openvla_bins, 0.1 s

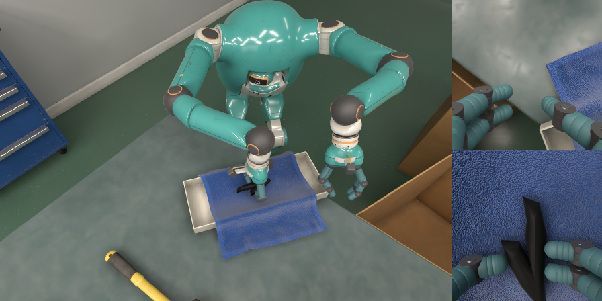R 90 117 855, 2 60 80, -28 -76 58, 33, tips 0 -26 130, 12 24 131, -12 24 130. L 315 113 743, 13 89 44, -97 2 26, 29, tips 0 24 145, 12 -22 146, -12 -22 146. Camera 773, -1 -60 -80

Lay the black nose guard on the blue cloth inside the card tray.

128 128 128 128 128 128 36 128 129 128 128 127 128 128 128 128 128 128 128 128 128 128 59 128 128 128 128 128 128 128 128 128
